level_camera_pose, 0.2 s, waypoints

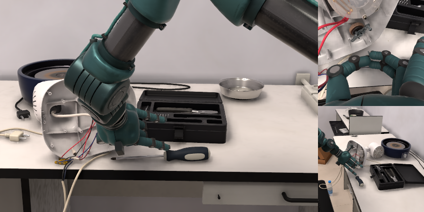R -69 463 1086, 13 66 74, 98 -19 0, 0, tips 0 -10 128, 35 92 138, 12 5 130, -12 3 129, -35 91 138. Camera 510, 1 33 94, 100 -2 0
R483616522513566574598481500000t500500500i500500500m500500500r500500500l500500500

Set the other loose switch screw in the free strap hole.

R479616522514564575598478500000t500502499i500504497m500498499r500499500
